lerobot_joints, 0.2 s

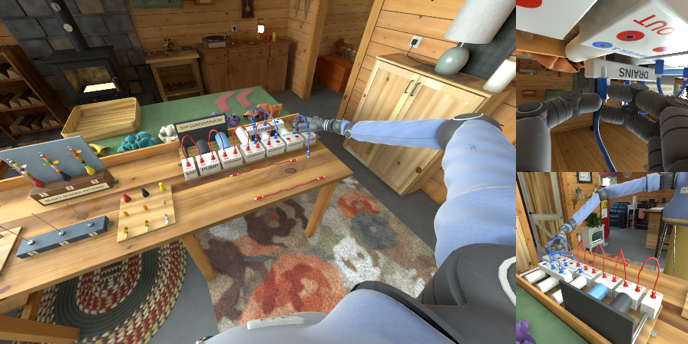R joints 76 58 -109 65 17 30 -2, 1034 -509 143, 74 61 -28, -64 77 0, 1, tips 0 -12 159, 15 15 160, -15 8 158. Torso joints 757. Base. Head -16 46. Camera 121 -18 761, 67 -19 -72, -28 -96 0
{"j1.pos": 75.7, "j2.pos": 57.6, "j3.pos": -109.4, "j4.pos": 64.6, "j5.pos": 16.6, "j6.pos": 29.9, "j7.pos": -2.3, "grip.pos": 1, "thumb_x.pos": 0.0, "thumb_y.pos": -12.1, "thumb_z.pos": 159.2, "index_x.pos": 15.2, "index_y.pos": 15.0, "index_z.pos": 160.5, "middle_x.pos": -15.2, "middle_y.pos": 8.3, "middle_z.pos": 158.3, "t1.pos": 756.6, "forward.pos": 0.0, "left.pos": 0.0, "turn_left.pos": 0.0, "pan.pos": -16.0, "tilt.pos": 45.9}

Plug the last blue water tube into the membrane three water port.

{"j1.pos": 75.6, "j2.pos": 57.6, "j3.pos": -109.3, "j4.pos": 64.4, "j5.pos": 16.6, "j6.pos": 30.0, "j7.pos": -2.2, "grip.pos": 0, "thumb_x.pos": 0.0, "thumb_y.pos": 8.8, "thumb_z.pos": 142.8, "index_x.pos": 15.2, "index_y.pos": -5.7, "index_z.pos": 149.2, "middle_x.pos": -15.2, "middle_y.pos": -5.1, "middle_z.pos": 149.7, "t1.pos": 756.6, "forward.pos": 0.0, "left.pos": 0.0, "turn_left.pos": 0.0, "pan.pos": -16.0, "tilt.pos": 45.9}
